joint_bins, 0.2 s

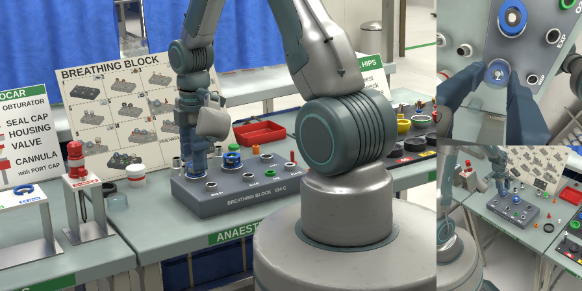R joints -13 28 117 0 34 -84, 495 105 90, 0 0 -100, -99 -10 0, 45. Torso joints 161. Base. Camera -941 559 673, 89 -31 -34, -35 -93 -6

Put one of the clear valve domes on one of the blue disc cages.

128 130 128 128 126 128 116 128 128 128 128
